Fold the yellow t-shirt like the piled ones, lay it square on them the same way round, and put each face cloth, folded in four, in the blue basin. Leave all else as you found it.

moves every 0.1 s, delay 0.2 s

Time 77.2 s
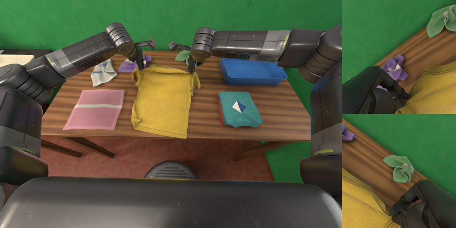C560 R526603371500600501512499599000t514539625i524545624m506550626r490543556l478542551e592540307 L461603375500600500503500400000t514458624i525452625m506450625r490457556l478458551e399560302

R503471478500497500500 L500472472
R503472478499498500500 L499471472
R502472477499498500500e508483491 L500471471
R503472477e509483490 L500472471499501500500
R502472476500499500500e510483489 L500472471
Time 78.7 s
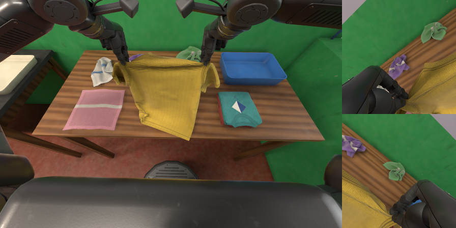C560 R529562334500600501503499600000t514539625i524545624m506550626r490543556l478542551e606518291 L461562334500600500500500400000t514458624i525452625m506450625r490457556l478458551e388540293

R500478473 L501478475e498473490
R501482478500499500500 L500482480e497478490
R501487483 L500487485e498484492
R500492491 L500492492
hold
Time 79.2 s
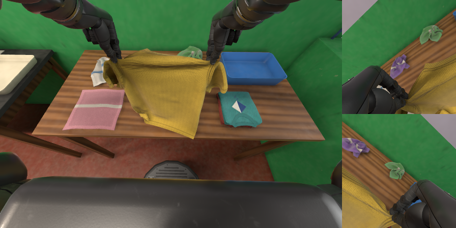C560 R529552323500600501501499600000t514539625i524545624m506550626r490543556l478542551e607512286 L462552323500600500500500400000t514458624i525452625m506450625r490457556l478458551e387529289

hold
hold
hold
hold
hold
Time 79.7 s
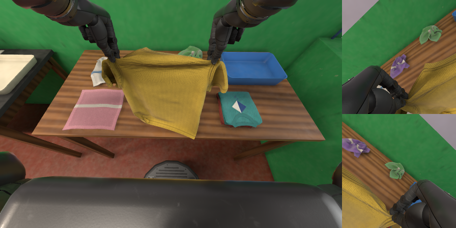C560 R529552322500600500501500600000t514539625i524545624m506550626r490543556l478542551e607512286 L462552322500600500500500400000t514458624i525452625m506450625r490457556l478458551e387528289

hold
hold
hold
hold
hold
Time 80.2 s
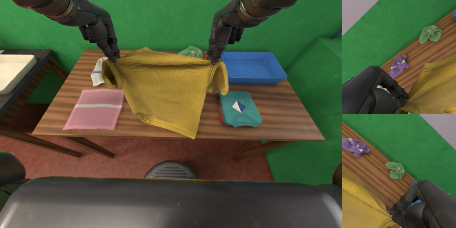C560 R529552322500600500501500600000t514539625i524545624m506550626r490543556l478542551e607512286 L462552323500600500499500400000t514458624i525452625m506450625r490457556l478458551e387528289

hold
hold
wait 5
R501502502 L500504499
R501506505 L500511500
R501511509 L500519501
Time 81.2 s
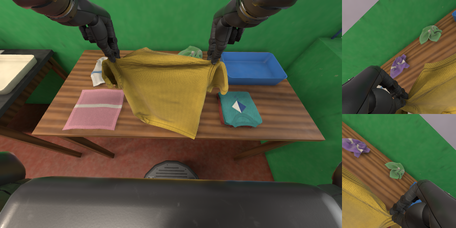C560 R529552322500600500501500600000t514539625i524545624m506550626r490543556l478542551e607512286 L462552323500600500499500400000t514458624i525452625m506450625r490457556l478458551e387529289

R501514512 L500524503
R501518515 L501527505
R501521517501500500500 L501527507501501500500
R501522519502500500500 L500527510
R500523521 L500526513502500500500
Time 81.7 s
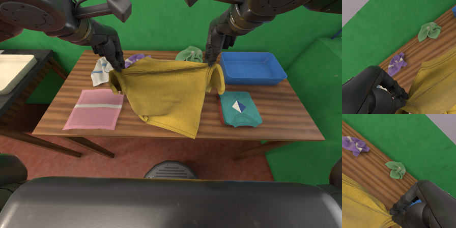C560 R529560329500600500501500600000t514539625i524545624m506550626r490543556l478542551e607517289 L462564325500600500499500400000t514458624i525452625m506450625r490457556l478458551e385535289

R501523522502500500500 L500525517
R501523522502500500500e498510507 L500524520502500500500
R501523522502500500500 L500523523502500500500
R501523523502500500500 L501522524502500500500
R501524524502500500500 L501522527502500500500e502510504
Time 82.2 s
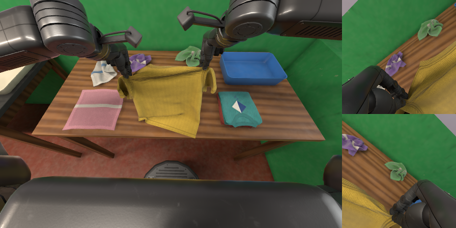C560 R529572340500600503501497600000t514539625i524545624m506550626r490543556l478542551e606523293 L462577334500600503499503400000t514458624i525452625m506450625r490457556l478458551e385543290

R501524525502500500500 L500522528503500500500
R501524525503500500500 L500521529
R501524525 L501520529502500500500
R501523525502500500500 L501520529502500500500
R501523525502500500500 L500520529
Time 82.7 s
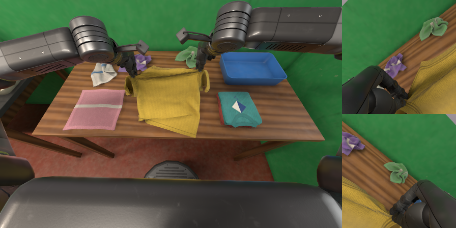C560 R529585353500600506501494600000t514539625i524545624m506550626r490543556l478542551e604531298 L462588348500600505499505400000t514458624i525452625m506450625r490457556l478458551e387548293

R501524525502500500500 L500520528503500500500
R501523524503500500500e493513507 L500520527
R501523524e493512507 L500521526503499500500
R501522524503501500500e491513508 L500521526503499500500
R501522524503501500500e490515508 L501521525503499500500e510509508
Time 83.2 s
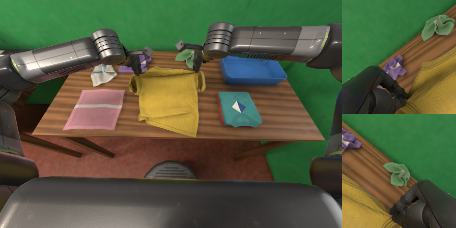C560 R529597365500600508501492600000t514539625i524545624m506550626r490543556l478542551e600538302 L462599362500600508499508400000t514458624i525452625m506450625r490457556l478458551e391554296

R501523524503502501500e490516508 L501521525503498500500
R501522524503502501500e489516508 L500520525503498500500
R501522524503502500500e486516509 L500521524503498500500
R501522524504502500500e486514508 L500520525504498500500
R501522524504502500500e485515508 L501520525504498499500
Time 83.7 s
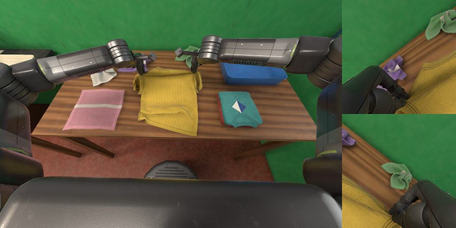C560 R529608377500599512504488599000t514539625i524545624m506550626r490543556l478542551e594545306 L462610374500599512502512401000t514458624i525452625m506450625r490457556l478458551e396559300

R501522524503502501500 L500520525503498499500
R501522525503502501500 L500520525503498500500
R500522525503502501500 L500520526503498500500
R501521524503502500500 L500519525503498500500
R501519522503502500500 L500518523503498500500
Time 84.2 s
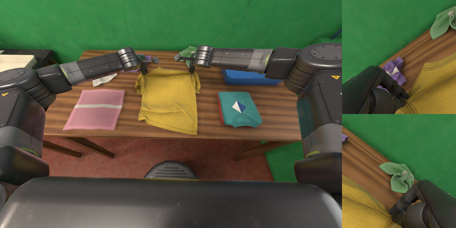C560 R529620390500599517507483598000t514539625i524545624m506550626r490543556l478542551e587553309 L462621387500599516505516401000t514458624i525452625m506450625r490457556l478458551e403565304

R501517520503502500500 L500515521503498500500
R501514516503501500500 L500512517503498500500
R501509511 L500508512
R501504505
L500500501
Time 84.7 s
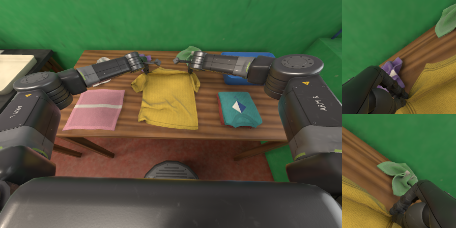C560 R530629399500598520509480598000t514539625i524545624m506550626r490543556l478542551e580560311 L463629397500598520508520402000t514458624i525452625m506450625r490457556l478458551e410570306

hold
R500499499
hold
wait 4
R501500500500502501500 L499500501500498499500
R502502501499504501500 L498502504499496499500
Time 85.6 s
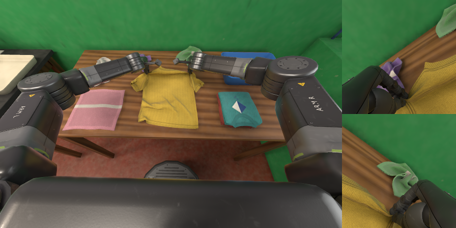C560 R530630400500598521509479597000t514539625i524545624m506550626r490543556l478542551e579561311 L463629397500598520508520402000t514458624i525452625m506450625r490457556l478458551e411571306

R503505501497507501500 L498506507497494499500
R504508501496509501500e486503503 L498508508496491499500e518500508
R504510501495511502500 L497509507495489499500
R504510500495511502500 L497508504495489499500
R503509499495512502500 L497509500495489499500
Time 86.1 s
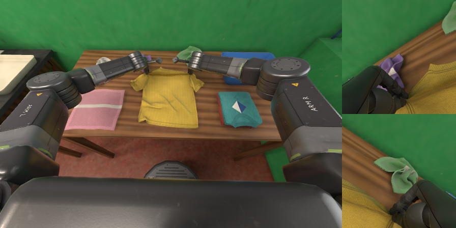C560 R531633401500599515521485597000t514539625i524545624m506550626r490543556l478542551e574562312 L462633400500599515520515403000t514458624i525452625m506450625r490457556l478458551e417571309

R503508497495511501500 L498509498495489499500
R502507497496509500500 L498507497496491499500
R501505497497506500500 L499505497497493499500
R501502498
hold
